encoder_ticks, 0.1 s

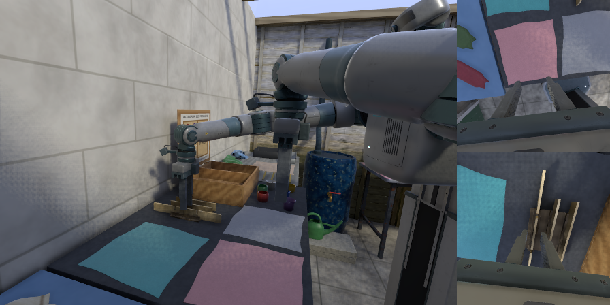R joints 80 8 -89 51 -97 84 -122, 764 -65 54, -1 0 -100, -27 -96 0, 31. L joints 91 49 -80 126 -83 98 -117, 481 222 228, 0 0 -100, -27 -96 0, 59. Torso joints 710. Base. Camera 597 725 409, 2 -98 -19, -100 -3 4
2964,2144,1038,2629,942,3004,664,31,3088,2602,1133,3485,1105,3162,711,59,710,0,0,2048

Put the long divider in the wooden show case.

2945,2139,1031,2616,933,2981,658,31,3088,2602,1133,3485,1105,3162,711,59,711,0,0,2048
